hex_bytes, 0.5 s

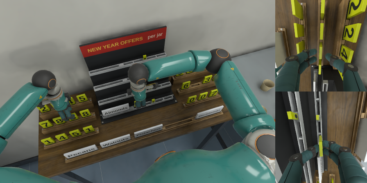R -22 707 416, -3 99 12, 29 12 -95, 3, tips 0 -11 146, 12 9 147, -12 9 147. L -328 695 360, 0 100 0, -29 0 96, 22, tips 0 20 145, 12 -19 147, -12 -19 146. Base. Camera 803, -3 83 55, 100 4 0

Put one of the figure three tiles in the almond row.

7F47DD906800800800FFF8008008008008008008008008008037EA906800800800F988007AB80080085180180084D801800800800
